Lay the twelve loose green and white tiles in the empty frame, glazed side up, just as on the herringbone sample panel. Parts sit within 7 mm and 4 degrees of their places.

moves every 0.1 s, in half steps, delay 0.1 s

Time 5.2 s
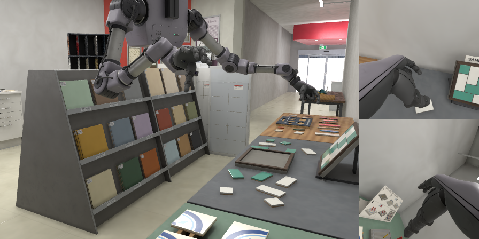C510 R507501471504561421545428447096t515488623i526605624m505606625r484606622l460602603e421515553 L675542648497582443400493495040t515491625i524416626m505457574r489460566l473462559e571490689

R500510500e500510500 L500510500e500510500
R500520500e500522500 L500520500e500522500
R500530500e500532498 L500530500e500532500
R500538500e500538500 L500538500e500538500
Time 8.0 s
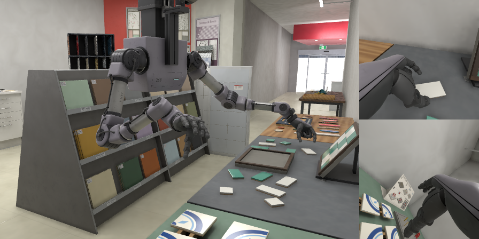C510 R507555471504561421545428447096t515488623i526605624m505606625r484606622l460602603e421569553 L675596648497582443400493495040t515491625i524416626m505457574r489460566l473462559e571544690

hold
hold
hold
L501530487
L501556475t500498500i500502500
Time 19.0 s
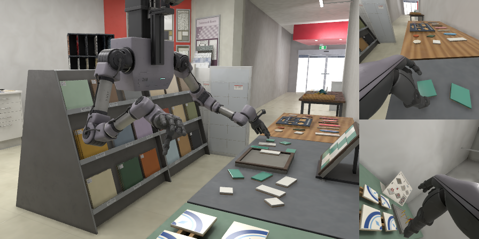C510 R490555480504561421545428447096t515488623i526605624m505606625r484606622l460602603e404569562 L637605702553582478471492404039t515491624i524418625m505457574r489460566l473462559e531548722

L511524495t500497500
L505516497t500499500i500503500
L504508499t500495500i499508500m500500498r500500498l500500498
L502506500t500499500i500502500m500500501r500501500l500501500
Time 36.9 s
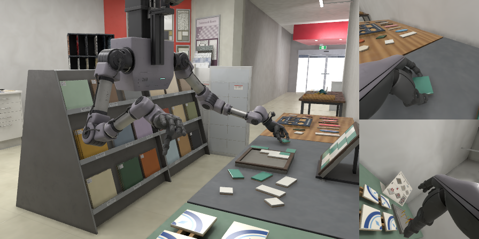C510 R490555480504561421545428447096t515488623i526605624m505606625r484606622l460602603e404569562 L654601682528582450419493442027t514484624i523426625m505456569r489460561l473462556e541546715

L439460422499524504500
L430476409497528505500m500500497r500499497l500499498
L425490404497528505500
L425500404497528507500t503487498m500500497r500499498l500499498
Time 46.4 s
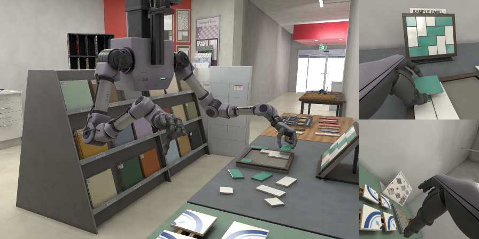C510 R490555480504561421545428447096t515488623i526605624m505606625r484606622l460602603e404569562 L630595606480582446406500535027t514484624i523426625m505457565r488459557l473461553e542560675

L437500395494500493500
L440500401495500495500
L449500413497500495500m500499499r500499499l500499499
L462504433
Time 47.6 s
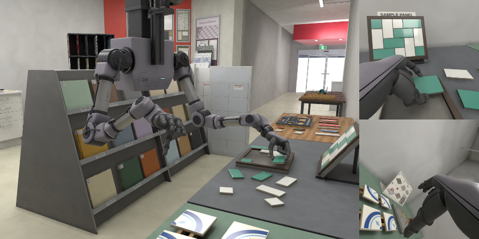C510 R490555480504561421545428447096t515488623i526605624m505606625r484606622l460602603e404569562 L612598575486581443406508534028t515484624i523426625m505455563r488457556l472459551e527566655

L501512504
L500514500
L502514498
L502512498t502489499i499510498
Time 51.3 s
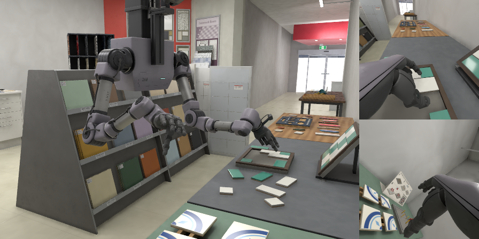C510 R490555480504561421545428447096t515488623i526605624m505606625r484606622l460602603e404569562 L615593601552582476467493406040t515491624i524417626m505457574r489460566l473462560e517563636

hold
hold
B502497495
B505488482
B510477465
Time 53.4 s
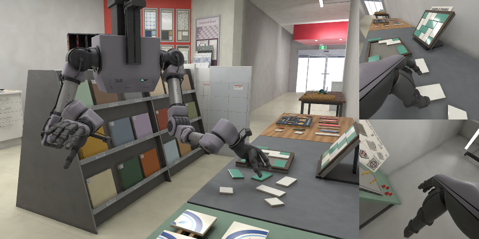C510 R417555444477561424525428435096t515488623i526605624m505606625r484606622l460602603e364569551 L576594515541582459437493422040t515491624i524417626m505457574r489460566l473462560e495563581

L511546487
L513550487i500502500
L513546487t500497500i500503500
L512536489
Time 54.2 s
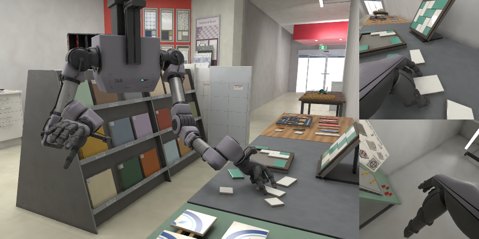C510 R417555444477561424525428435096t515488623i526605624m505606625r484606622l460602603e364569551 L580608510541582459437493422035t515489624i523421626m505457574r489460566l473462559e500560578

Lt500496500i500505500l500500501
hold
Lt500496500i500505500
Lt499496500i499506500m500501500
Lt500499500i500502500r500500499
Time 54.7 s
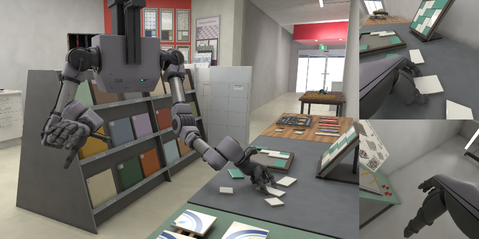C510 R417555444477561424525428435096t515488623i526605624m505606625r484606622l460602603e364569551 L580608510541582459437493422030t515486625i523426626m505456574r489460567l473462560e501560577

Lt500494499i500506498m500500499l500500499
L498502500t500489499i499511498m500500497r500500497l500500497
L498490502t500487498i499513497r500500497
L500476508m500500497r500500497l500500497
L504456526498498502500t502485498i499513497m500500497r500500497
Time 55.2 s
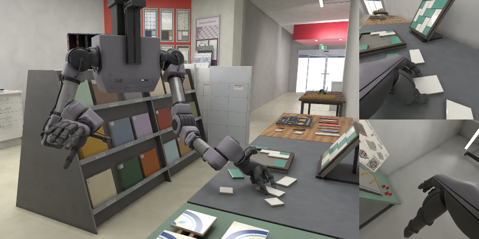C510 R417555444477561424525428435096t515488623i526605624m505606625r484606622l460602603e364569551 L580607511541582459437493423028t514485624i523427625m505457572r489460563l473462557e500561578

L508446545498494502500m500500497r500500497l500500498
L514448571497490503500t503486498m500500497r500500497l500500498
L517458593497488505500
L520474606497486505500m500500497r500499497l500499498
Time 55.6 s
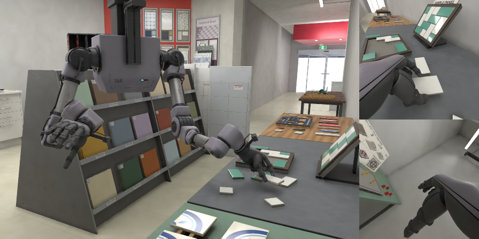C510 R417555444477561424525428435096t515488623i526605624m505606625r484606622l460602603e364569551 L582596522541582460441489420028t514485624i523427625m505456568r489460560l473462555e500566588

L522490614495484505500
L520498616495482503500t503486498m500500497r500499498l500499498
L520500616495482503500
L522500614495484505500m500499498r500499499l500499498
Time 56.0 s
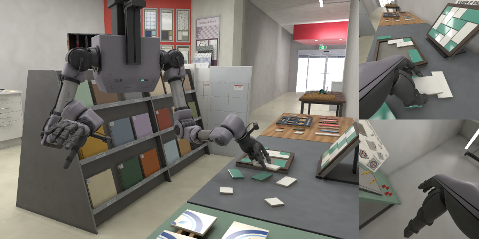C510 R417555444477561424525428435096t515488623i526605624m505606625r484606622l460602603e364569551 L586594547543582461452484414028t514485624i523427625m505456564r488459557l473461552e505571609

L522500614495484505500
L519500600495486503500
L515502583497488503500
L509508559498490502500
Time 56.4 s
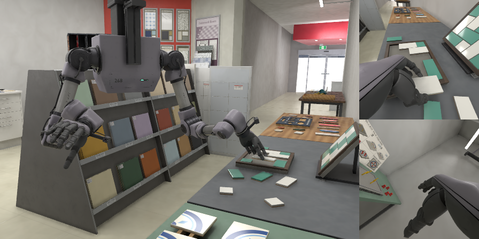C510 R417555444477561424525428435096t515488623i526605624m505606625r484606622l460602603e364569551 L590594571544581462462479410028t515485624i523427625m505455563r488458556l472460551e514570631

L507514539498494500500
L504516519
L501514506
L500508500
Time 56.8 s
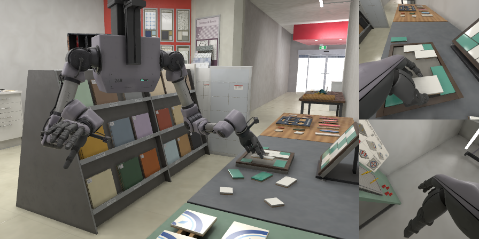C510 R417555444477561424525428435096t515488623i526605624m505606625r484606622l460602603e364569551 L592597578545581463465478409028t515485624i523427625m505455563r488458556l472460551e515568638

hold
hold
L502506498498496502500
L502512498497494505500
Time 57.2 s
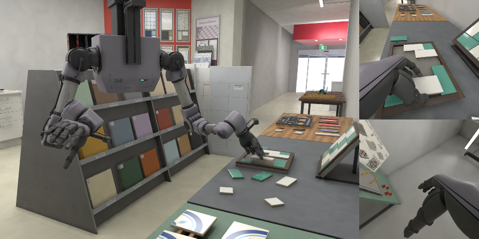C510 R417555444477561424525428435096t515488623i526605624m505606625r484606622l460602603e364569551 L592598578545581463466478409028t515485624i523427625m505455563r488458556l472460551e515568637

L500514498
L500514500
L500514500
L500512498t503489499i499510498r500499500
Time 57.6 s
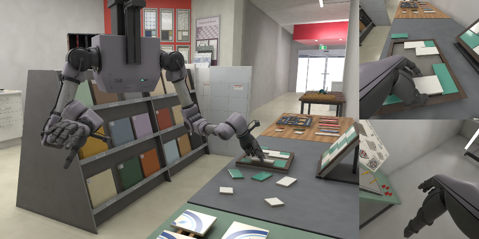C510 R417555444477561424525428435096t515488623i526605624m505606625r484606622l460602603e364569551 L592601578545582463468476408028t515485624i523427625m505455563r488458556l472460551e514569637

L499506496t501496500i500503500
L497502497t499500500i500499500r500501500
Lt499501500r500501500
L500502500t500501500
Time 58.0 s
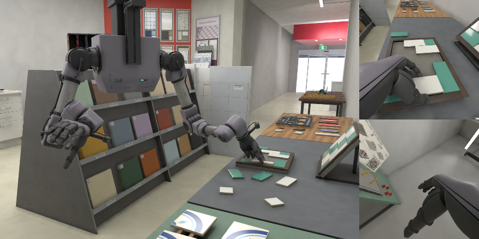C510 R417555444477561424525428435096t515488623i526605624m505606625r484606622l460602603e364569551 L592603577545582463468476408030t514486624i523425626m505455563r488458556l472460551e514569636

Li500499500
Lt500503500i500497500
Lt500506500i501490500m500501503r500501503l500501502
Li501487500m500501507r500501505l500501504
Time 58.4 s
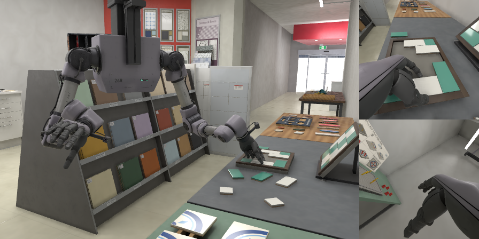C510 R417555444477561424525428435096t515488623i526605624m505606625r484606622l460602603e364569551 L592603577545582463468476408032t514488624i523425625m505455563r488458556l472460551e514569636

Li501487500m500501507r500501505l500501505
Lt501501500i501490500m500500506r500501506l500501505
L498494500i501492500m500500504l500501504
L498480500498502502500i501493500m500500503r500500503l500501503
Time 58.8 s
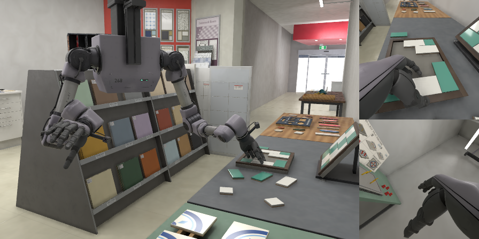C510 R417555444477561424525428435096t515488623i526605624m505606625r484606622l460602603e364569551 L592602577545581463468476408041t515492624i524415625m505457572r489460564l473462557e514569636

L500466490501510504500i500499500r500500502
L499458480504518507500i500505500l500500501
L496466464509530512500
L493480450514542515500i500504500
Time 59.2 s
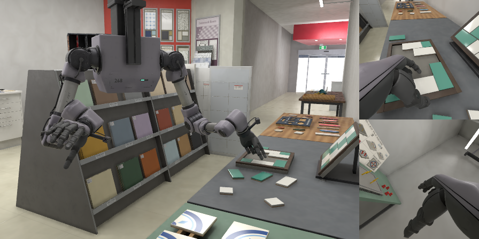C510 R417555444477561424525428435096t515488623i526605624m505606625r484606622l460602603e364569551 L591595574538584461460476411042t515492624i524413625m505457574r489460566l473463559e517568634

L492490438519548518500
L493496432522552517500
L492496428524556515500
L490496428525556513500
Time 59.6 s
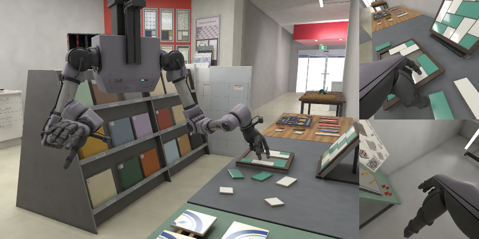C510 R417555444477561424525428435096t515488623i526605624m505606625r484606622l460602603e364569551 L588593561512593465433481428041t515492624i524416625m505457574r489460566l473463559e518568620

L488498429525554511500
L487498427527556508500
L487498425528556506500
L487498423529556502500
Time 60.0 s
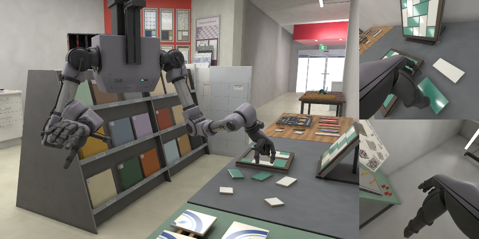C510 R417555444477561424525428435096t515488623i526605624m505606625r484606622l460602603e364569551 L585593546493598483410487458041t515492624i524416625m505457574r489460566l473463559e516566602

L485498424528556498500
L483500426528554496500
L481500426527554494500
L481500424526556490500
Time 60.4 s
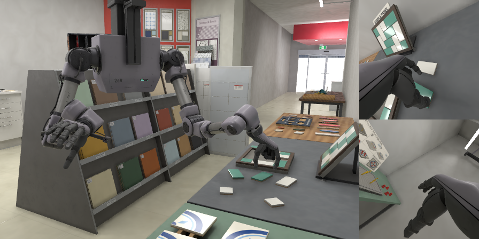C510 R417555444477561424525428435096t515488623i526605624m505606625r484606622l460602603e364569551 L582593530493599509400493497041t515492624i524416625m505457574r489460566l473463559e511562586

L481500426524554488500
L480500429524554486500
L479500427523556483500
L477502427520556481500
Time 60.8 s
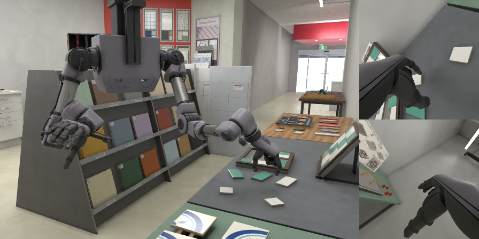C510 R417555444477561424525428435096t515488623i526605624m505606625r484606622l460602603e364569551 L578592515510596528407499536041t515492624i524416625m505457574r489460566l473463559e505558575

L476502430517556478500
L476502432515556476500
L476502432513556475500
L477504434511554475500
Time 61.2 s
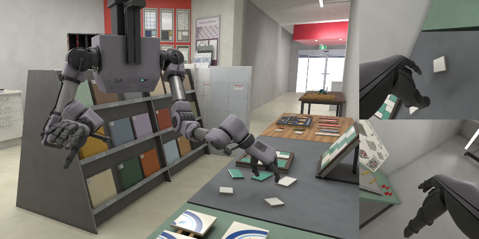C510 R417555444477561424525428435096t515488623i526605624m505606625r484606622l460602603e364569551 L574592499538587531431505572041t515492624i524416625m505457574r489460566l473463559e498556571

L481510443507546478500
L483518455504540481500
L489522468503530485500
L494522483500518490500
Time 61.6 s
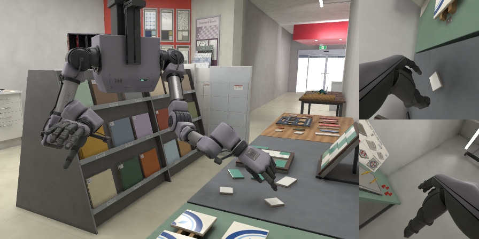C510 R417555444477561424525428435096t515488623i526605624m505606625r484606622l460602603e364569551 L571594487560578519459509591041t515492624i524416625m505457574r489460566l473463559e496556571

L498512492
L502506498500504498500
L502500500500502500500
hold
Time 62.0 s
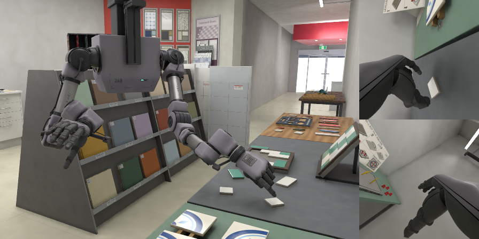C510 R417555444477561424525428435096t515488623i526605624m505606625r484606622l460602603e364569551 L571596484564575515466510593041t515492624i524416625m505457574r489460566l473463559e496557571

L500502502
L509518502
L521538503t500501500i500502500
L528544504500498502500t500498500i500504500
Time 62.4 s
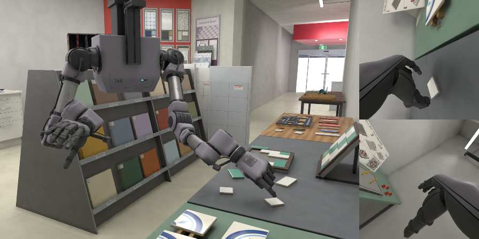C510 R417555444477561424525428435096t515488623i526605624m505606625r484606622l460602603e364569551 L572599485564576515465510593041t515492624i524416625m505457574r489460566l473463559e498556571

L523538503t500497500
L515528503
L509518502t500497500i500502500
L507510503t500497500i500505500
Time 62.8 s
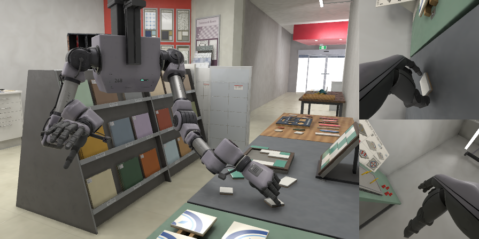C510 R417555444477561424525428435096t515488623i526605624m505606625r484606622l460602603e364569551 L576606486563576516464510593036t515489624i524419625m505457574r489460566l473463559e502555570

L504506501t500497500
Lt500497500i499505500
Lt501496500i500504500
Lt501496500i499504500
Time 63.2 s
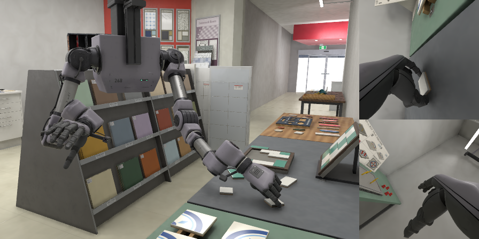C510 R417555444477561424525428435096t515488623i526605624m505606625r484606622l460602603e364569551 L577607485563576516465510593031t514487624i523425625m505457574r489460566l473463559e503554570

Lt501495500i499505500
Lt501498500i500502500
Lt501493500i499507499m500500499r500500498l500500499
L501502504500500500500t502488499i499511498m500500497r500500497l500500497
L501492506t502487498i499512497r500500497
L505478511500500498500t502485498i499514497m500500497r500500497l500500497
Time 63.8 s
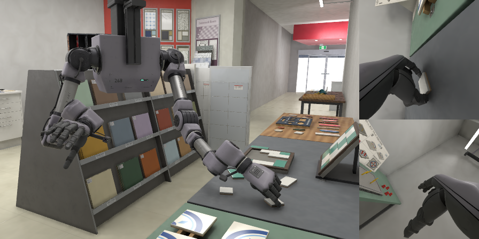C510 R417555444477561424525428435096t515488623i526605624m505606625r484606622l460602603e364569551 L577607486563576516465510593028t514485624i523427626m505457571r489460563l473462557e503555571

L511458522498496498500i499514497m500500497r500500497l500500498
L520446541498490498500m500500497r500500497l500500498
L529446565498484498500m500500497r500500497l500500498
L536456586498480498500
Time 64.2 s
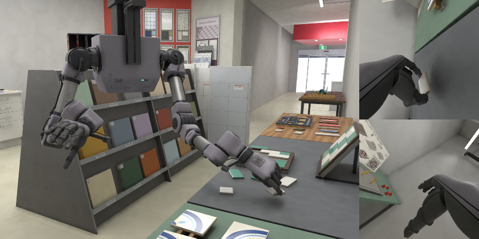C510 R417555444477561424525428435096t515488623i526605624m505606625r484606622l460602603e364569551 L581596495563576518459512590028t514485624i523427625m505457568r489460560l473462554e501560577

L542472601498476498500m500500497r500499497l500499498
L545490609498474498500
L548500612497474497500
L549500614497472497500m500499498r500499499l500499499
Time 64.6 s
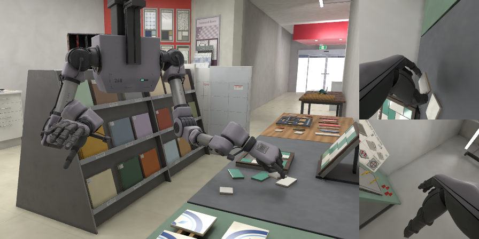C510 R417555444477561424525428435096t515488623i526605624m505606625r484606622l460602603e364569551 L591593518559576527443515581028t514485624i523427625m505457565r488459557l473462552e504567591

L548500610495472497500
L548500610497474497500
L548500612497474497500m500499499r500499499l500499499
L548500612497472497500
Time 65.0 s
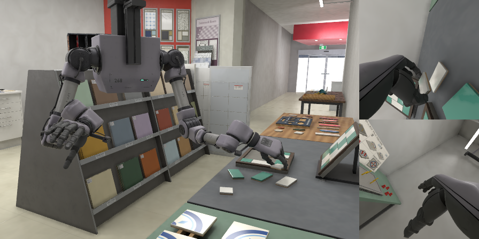C510 R417555444477561424525428435096t515488623i526605624m505606625r484606622l460602603e364569551 L601593543555576536429519568028t514485624i523427625m505455563r488458556l472461551e510570608

L548500612497472497500
L548500612499472496500
L548500610499474496500
L548500610497474497500
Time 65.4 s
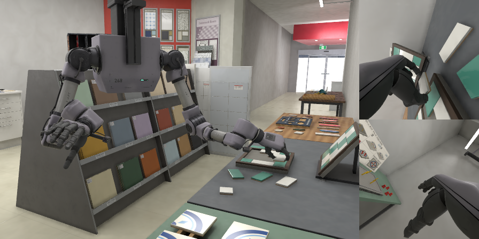C510 R417555444477561424525428435096t515488623i526605624m505606625r484606622l460602603e364569551 L611593568548575545417522552029t514485624i523427625m505455562r488457555l472460551e520568624

L544500603497476497500
L538502588499478496500
L527508566501484496500
L518514543502490498500
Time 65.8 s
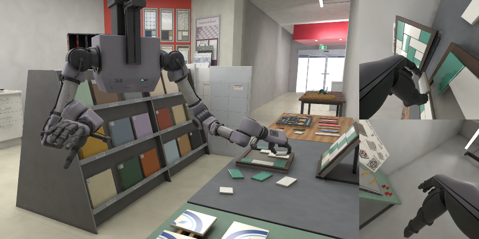C510 R417555444477561424525428435096t515488623i526605624m505606625r484606622l460602603e364569551 L619594587543575551411525538029t514485624i523427625m505455562r488457555l472460551e527563637

L509516523500494500500
L504514507
L500510500
hold
